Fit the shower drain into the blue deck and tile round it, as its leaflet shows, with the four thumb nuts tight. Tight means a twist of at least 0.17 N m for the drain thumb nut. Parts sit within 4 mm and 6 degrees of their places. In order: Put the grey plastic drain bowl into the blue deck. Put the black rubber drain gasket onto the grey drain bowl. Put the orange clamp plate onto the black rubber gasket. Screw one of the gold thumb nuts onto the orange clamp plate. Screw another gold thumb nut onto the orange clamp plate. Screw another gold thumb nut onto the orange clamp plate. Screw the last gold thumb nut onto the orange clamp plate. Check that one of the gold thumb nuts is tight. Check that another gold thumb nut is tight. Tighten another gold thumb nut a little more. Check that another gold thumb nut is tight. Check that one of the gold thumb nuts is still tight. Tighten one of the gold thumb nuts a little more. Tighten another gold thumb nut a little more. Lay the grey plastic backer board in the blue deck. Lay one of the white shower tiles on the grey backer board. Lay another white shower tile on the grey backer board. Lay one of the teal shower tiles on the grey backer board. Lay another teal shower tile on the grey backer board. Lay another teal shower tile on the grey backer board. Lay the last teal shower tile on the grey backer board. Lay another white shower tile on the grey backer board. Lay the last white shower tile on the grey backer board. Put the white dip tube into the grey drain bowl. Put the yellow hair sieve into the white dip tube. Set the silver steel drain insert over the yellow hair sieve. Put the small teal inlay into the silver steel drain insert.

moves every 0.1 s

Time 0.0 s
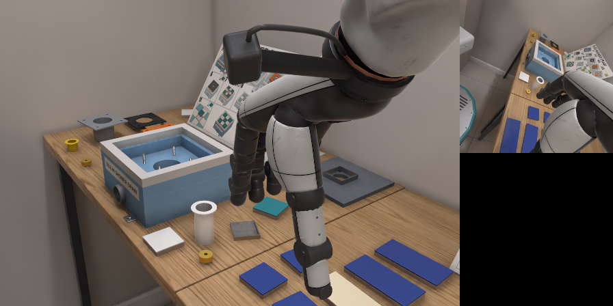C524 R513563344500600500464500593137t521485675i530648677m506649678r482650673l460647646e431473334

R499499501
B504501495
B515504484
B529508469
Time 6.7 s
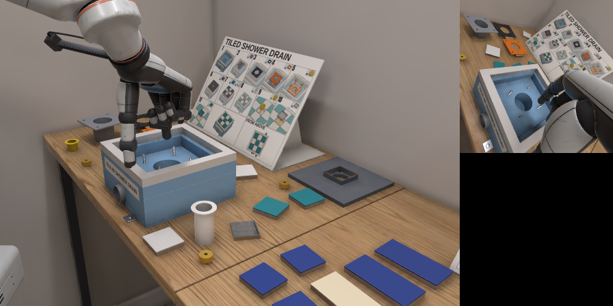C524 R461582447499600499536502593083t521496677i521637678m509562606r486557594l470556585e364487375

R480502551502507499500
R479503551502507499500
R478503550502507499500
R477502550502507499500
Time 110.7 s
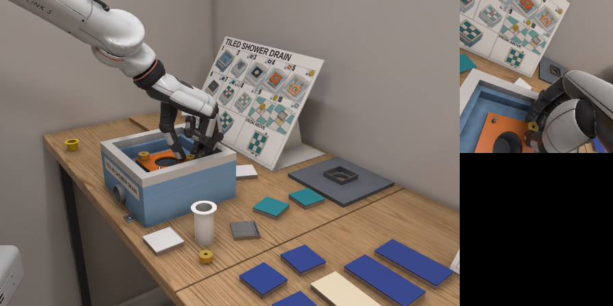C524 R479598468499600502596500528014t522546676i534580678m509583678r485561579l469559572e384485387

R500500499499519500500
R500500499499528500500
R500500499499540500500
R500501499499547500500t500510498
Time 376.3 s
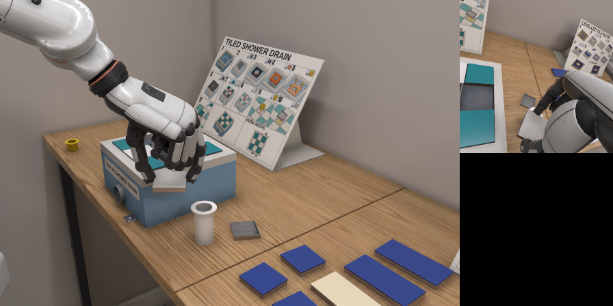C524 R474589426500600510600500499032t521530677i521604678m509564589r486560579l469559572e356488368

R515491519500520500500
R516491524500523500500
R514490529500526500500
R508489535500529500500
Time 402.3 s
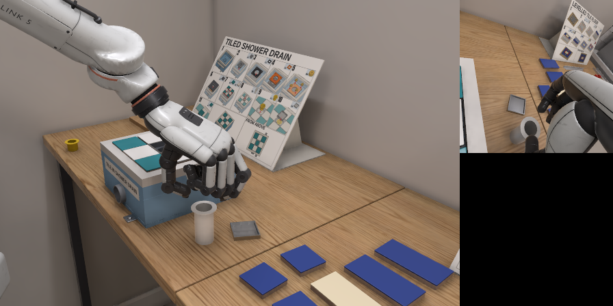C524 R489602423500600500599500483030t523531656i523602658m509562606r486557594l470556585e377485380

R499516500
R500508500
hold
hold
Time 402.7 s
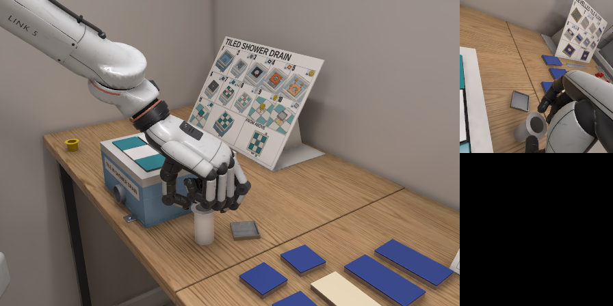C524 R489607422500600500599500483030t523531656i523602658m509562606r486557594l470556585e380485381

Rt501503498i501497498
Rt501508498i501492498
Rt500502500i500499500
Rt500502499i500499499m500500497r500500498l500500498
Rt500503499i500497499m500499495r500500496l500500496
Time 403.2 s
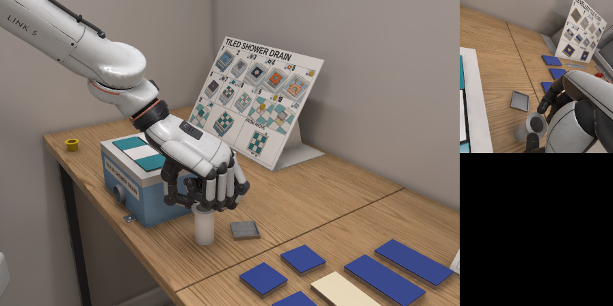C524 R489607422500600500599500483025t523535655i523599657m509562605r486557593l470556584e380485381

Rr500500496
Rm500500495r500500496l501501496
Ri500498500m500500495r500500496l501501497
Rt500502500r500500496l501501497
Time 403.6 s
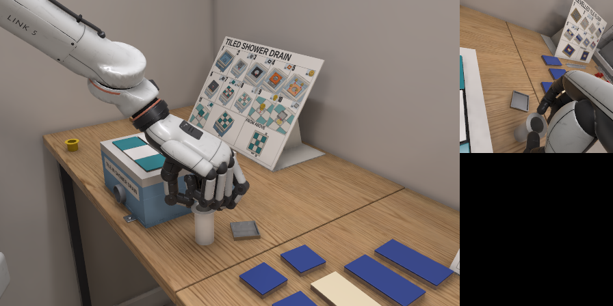C524 R489607422500600500599500483021t524537654i524596656m509562598r486557588l470557579e380485381

Rt500502500m500501496r499501497l500501497
Rt500502500i500497500r499501497
R499499500r499502498
R499491500
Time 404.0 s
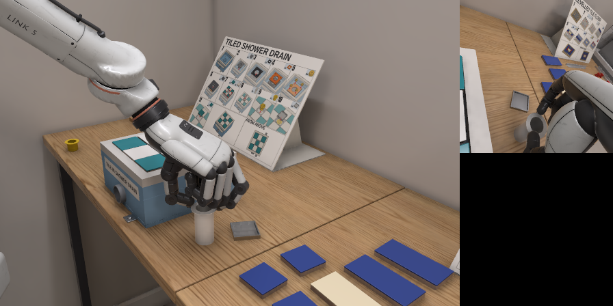C524 R489606422500600500599500483021t524537654i524596656m509563594r486558584l470558576e379485381

R500479500500498500500
R500462500500494500500t500503499i500497498
R499450500500491500500i500497499
R496447506500487500500
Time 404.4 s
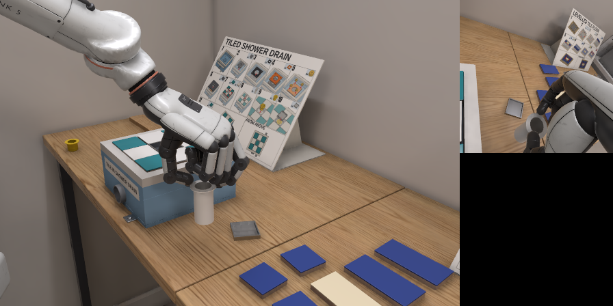C524 R489592422501600500600499490021t524537655i524595656m509563594r486559584l469558576e371485376

R494449513499483501500
R488460526499480501500
R483472538500478501500
R479484547500478501500
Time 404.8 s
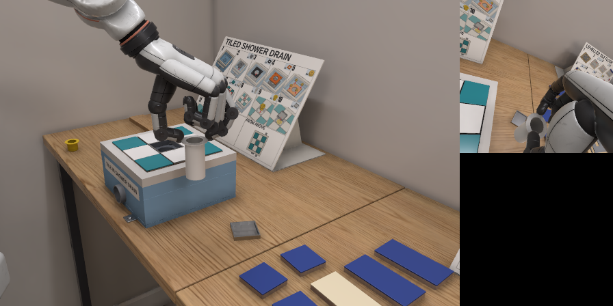C524 R484575433501600499598500519021t524537654i524595657m509563594r486559584l469558576e364486372

R477493550501481501500
R476499551501483501500
R477500551501485501500
R477502552502486501500
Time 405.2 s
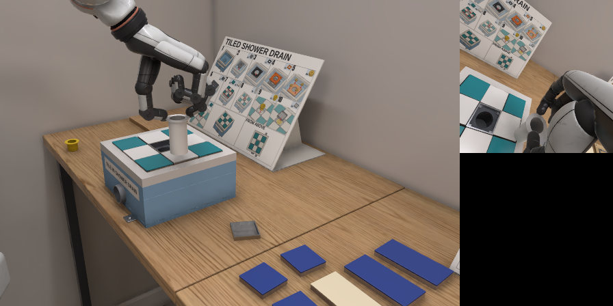C524 R474573454501600498590500543021t524537654i524595657m509563594r486559584l469558576e367486372

R478504549502488501500
R483507536501490501500
R490510521501492501500
R495508510
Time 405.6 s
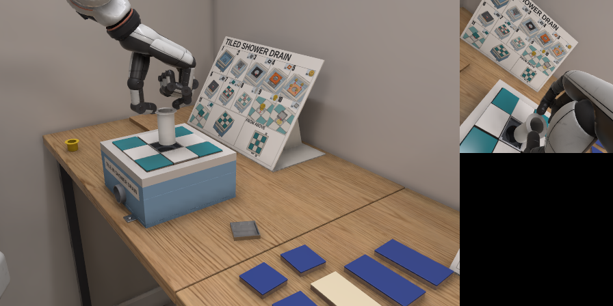C524 R466576469501600497582501557021t524537654i524595657m509563594r486559584l469558576e372485375

R498503503
hold
Rm500500501
R499500500501500500500r500500501l501499501
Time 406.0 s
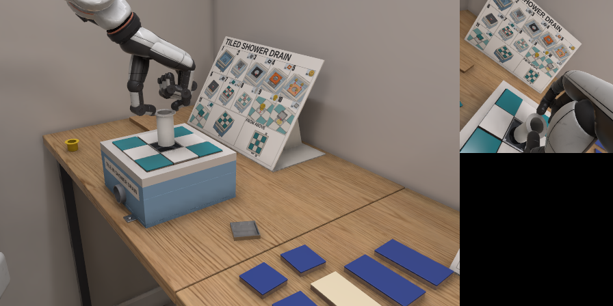C524 R466577470500600499582501557021t524537654i524595657m509563594r486559584l469558576e372485375

R499501500502499500500m500500502
R499502500502499500500
R500503500502500500500
R499503500
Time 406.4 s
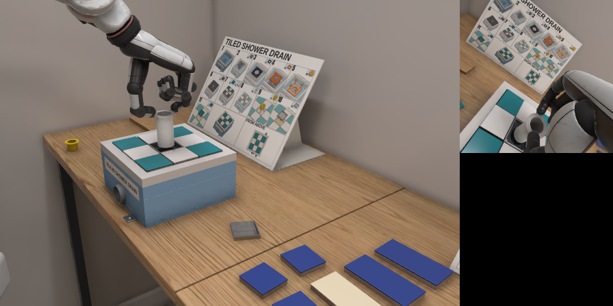C524 R466578470500600501581499558020t524538654i524595657m509563596r486558585l470557577e371485375

R499504500501500500500
R499505500
R500505500
R500505500
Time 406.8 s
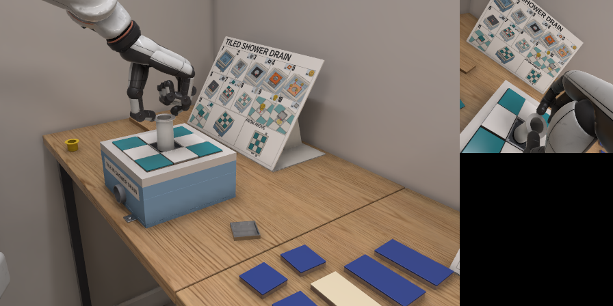C524 R465580470500600502581499558020t524538654i524595657m509563596r486558585l470557577e372485375

R500505500
R500504500
R499504500
R499504500
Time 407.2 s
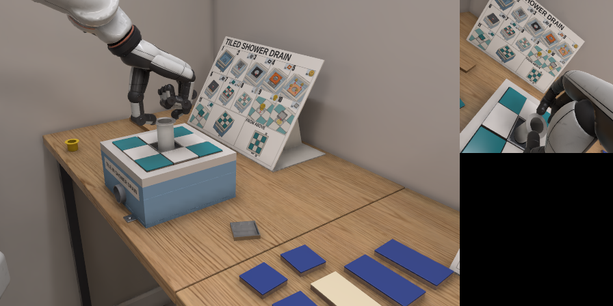C524 R465582470500600502582499558020t524538654i524595657m509563596r486558585l470557577e372485376

R500503500
hold
hold
hold
R499504500
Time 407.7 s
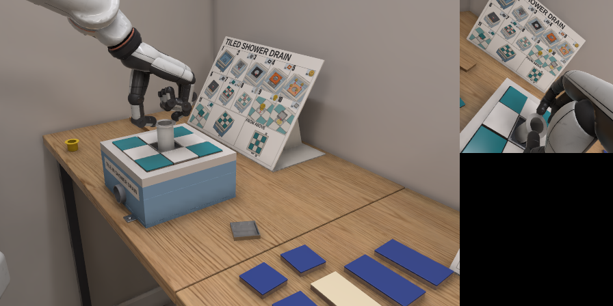C524 R466583470500600502582499558020t524538654i524595657m509563596r486558585l470557577e372485376

R499509500
R499514500
R500515500
R500515500
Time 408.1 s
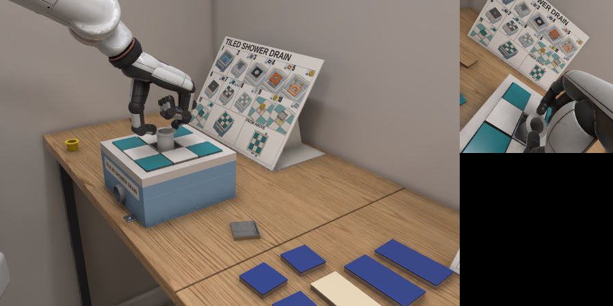C524 R465588470500600502581499558020t524538654i524595657m509563596r486558585l470557577e374485377

R500515500
R499513500
R499510500t500501500i500498499
R499506500i500499500
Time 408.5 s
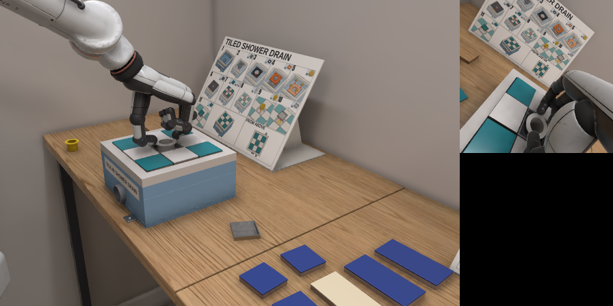C524 R465594471500600502581499558020t523538655i524595657m509563596r486558585l470557577e376485379

Rt500499500i500501500
Rt500498500i500502500
R500499499t500497500i500503500
Rt500497500i500503500
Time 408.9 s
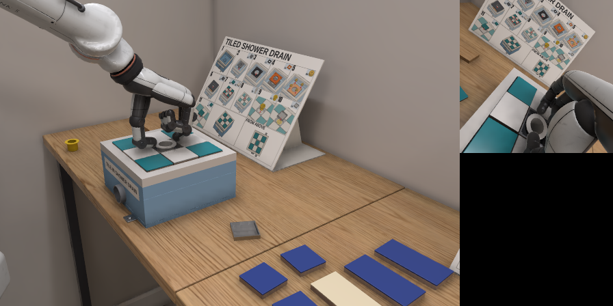C524 R465595471500600502581499558023t523536655i524597657m509563596r486558585l470557577e376485379

Rt500497500i499504500m500500501r500500501l500500501
Rm500499505r500500503l500499502
Rt500498500m500499507r500499506l500499505
Rm500499506r500499506l501499505
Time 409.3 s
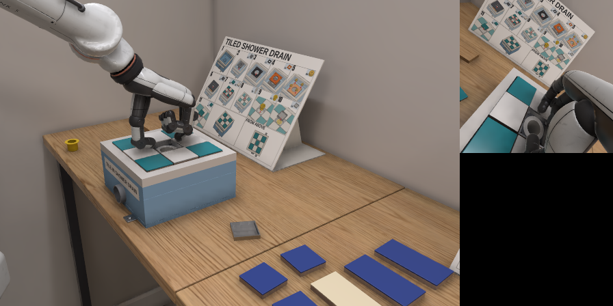C524 R465595470500600502582499558027t523533655i523601657m509562601r486558588l469556580e376485379

Rm500500504r500499504l501499503
Rr500500503l501500502
Rl500500502
Rm500500501
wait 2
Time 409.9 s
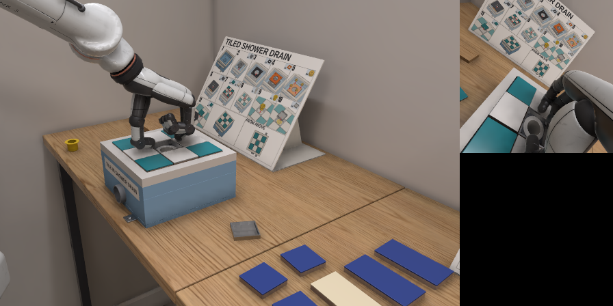C524 R465595470500600502582499558028t523532655i523601657m509562605r486557594l469555585e376485379

R498491501t500499502i500501502
R494483504
R481485515i500501501
R468494526
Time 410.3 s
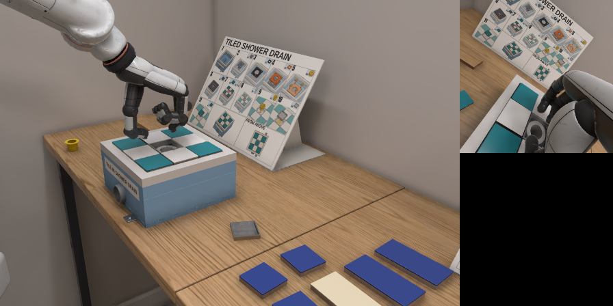C524 R460590475500600502582499558030t523531657i523602658m509562605r486557594l469555585e374485377

R460501533
R459505534
R459508534
R460508533
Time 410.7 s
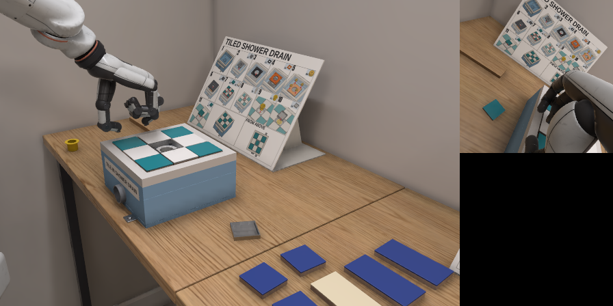C524 R442592489501600501582498558030t523531657i523602658m509562605r486557594l469555585e375485379

R461507532
R460508533
R460508533
R459508533500499501500
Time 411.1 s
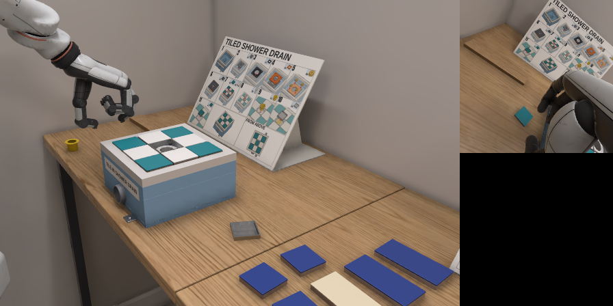C524 R424595503501600501582498558030t523531657i523602658m509562605r486557594l469555585e377486387

R459507533
R460507533
R461507532
R461508532
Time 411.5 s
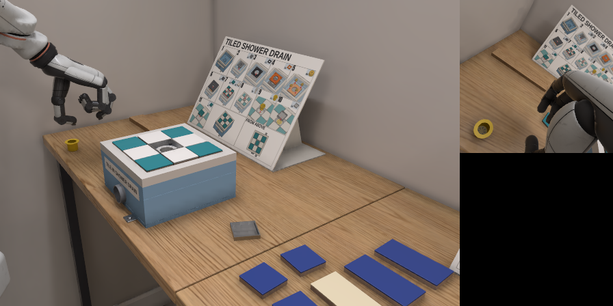C524 R409598515501600501582499558030t523531657i523602658m509562605r486557594l469555585e376488399

R460509532
R463511530
R473512521
R486512511
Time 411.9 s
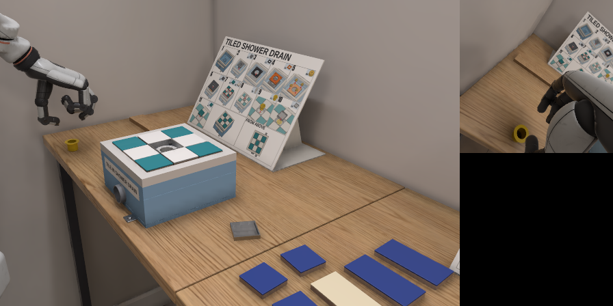C524 R393603527501600500582499558030t523531657i523602658m509562605r486557594l469555585e373491411

R495507504
hold
R500499499500500501500
hold
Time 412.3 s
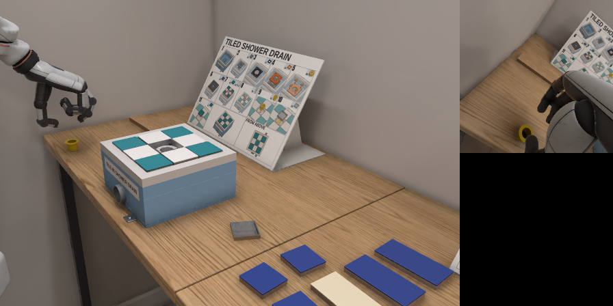C524 R391605528500600501582499558030t523531657i523602658m509562605r486557594l469555585e372492413

hold
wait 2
R501499498
hold
R501498498
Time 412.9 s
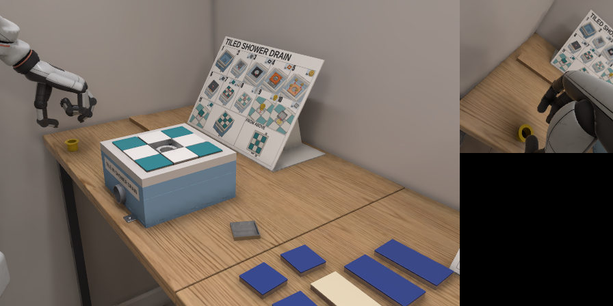C524 R391605528500600501582499558030t523531657i523602658m509562605r486557594l469555585e372492413

hold
R501499499
hold
R501503499
R501511497
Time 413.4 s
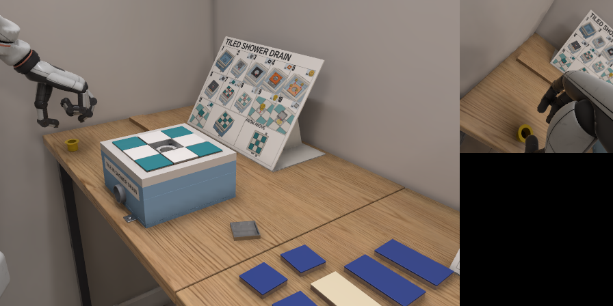C524 R392606528500600501582499558030t523531657i523602658m509562605r486557594l469555585e372492413

R502519496
R502524497500500501500
R502523498
R501519498
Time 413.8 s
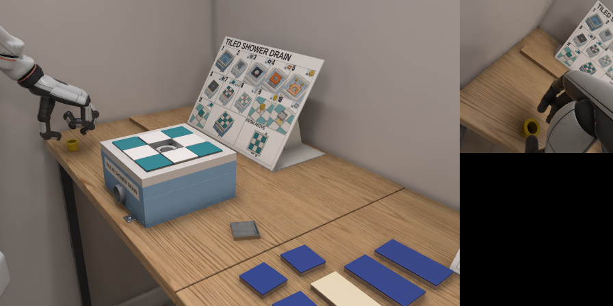C524 R392614527499600500582500558030t523531657i523602658m509562605r486557594l469555585e373494417

R500511499
R500504499
hold
hold
Rt501506498i501494498
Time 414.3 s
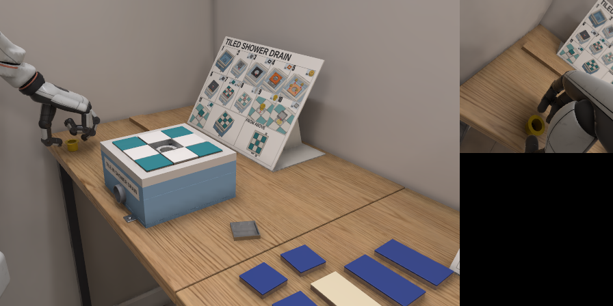C524 R392618527499600500582500558030t523531657i523602658m509562605r486557594l469555585e373495418

R500500499t501511498i501489498
Rt501511498i501489499
Ri501489500
Rt500508500i500495500
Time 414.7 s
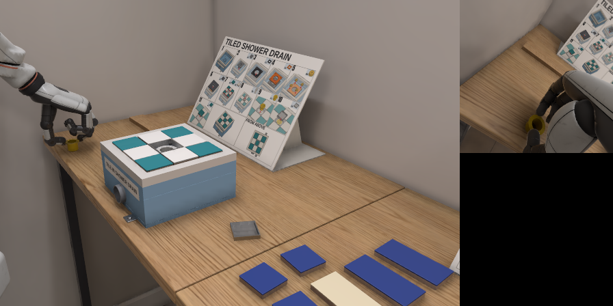C524 R392619527499600500582500558015t524541655i524592657m509562605r486557594l469555585e372495418

Rt500497500i500499499m500500499r500500499l501500499
Rt500498499i501499498m500500496r500500496l501501496
Rm500499495
Rt500502499i500496499m500500495r500500496l501501496
